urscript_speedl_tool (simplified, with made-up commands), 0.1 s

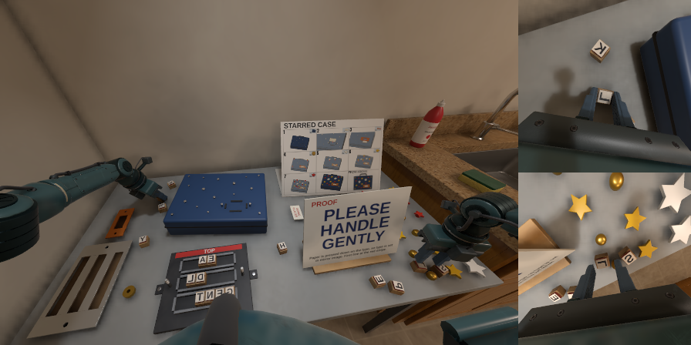R 465 498 242, 1 100 0, 99 -1 -16, 35. L -393 528 509, 17 92 36, 91 0 -42, 27. Base. Camera 552, 0 62 78, 100 0 0

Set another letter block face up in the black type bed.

right: speedl(in_tool([0.000, 0.000, 0.000, 0.00, 0.00, 0.00]), a=5)
right: rq_move(175)
left: speedl(in_tool([0.053, 0.008, -0.140, -0.09, 0.00, 0.20]), a=5)
left: rq_move(255)
set_base([0.000, 0.000, 0.00])
